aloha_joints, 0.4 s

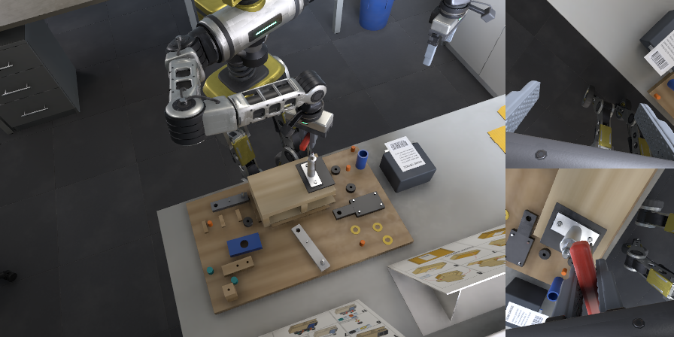R joints 108 32 -103 112 -77 82 146, 383 -91 242, 0 0 -100, -93 -36 0, 16. L joints 134 63 -127 97 108 -90 37, 431 363 310, 1 0 -100, 17 -99 0, 110. Torso joints 440. Base. Camera 833 -533 1109, -47 27 -84, 62 78 -10
[2.335, 1.103, -2.223, 1.693, 1.889, -1.577, 0.654, 1.00, 1.881, 0.562, -1.799, 1.958, -1.351, 1.423, 2.552, 0.14, 0.440, 0.000, 0.000, 0.000]

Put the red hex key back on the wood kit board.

[2.335, 1.103, -2.223, 1.693, 1.890, -1.577, 0.654, 1.00, 1.903, 0.557, -1.823, 1.952, -1.328, 1.407, 2.898, 0.12, 0.440, 0.000, 0.000, 0.000]
